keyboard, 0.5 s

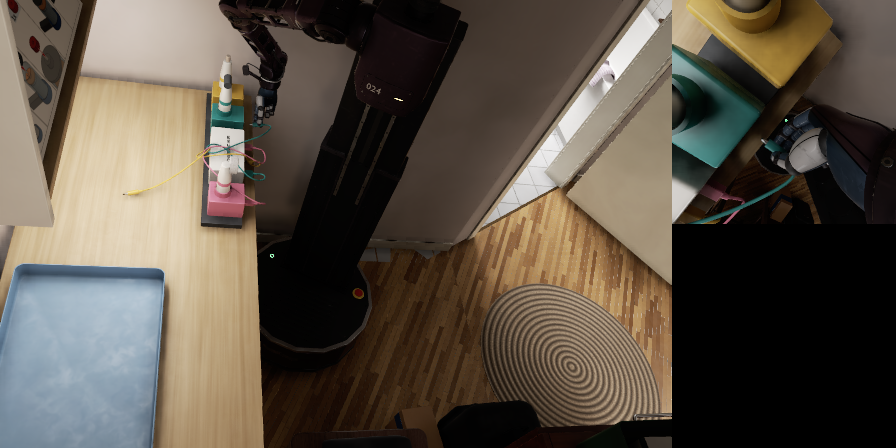R 65 1240 1331, 2 59 -81, -3 81 59, 6, tips 13 31 103, 20 50 105, 5 50 104, -9 36 47, -18 35 42. Base. Camera 1290, 19 77 61, 97 -24 0

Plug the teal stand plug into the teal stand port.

> a10 f1 s2 e1 x6
